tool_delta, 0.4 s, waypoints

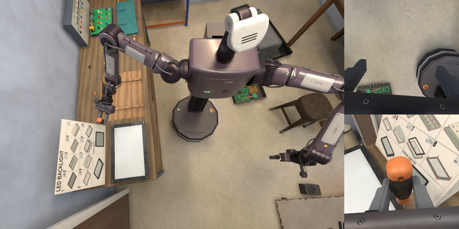R -484 947 250, -34 49 -80, -92 -1 38, 32. L 641 1007 20, 0 100 0, -100 0 4, 110. Base. Camera 1903, -3 96 29, 100 3 0

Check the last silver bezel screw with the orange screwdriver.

R506501496513498495468 L500502499500500500500 B500500500
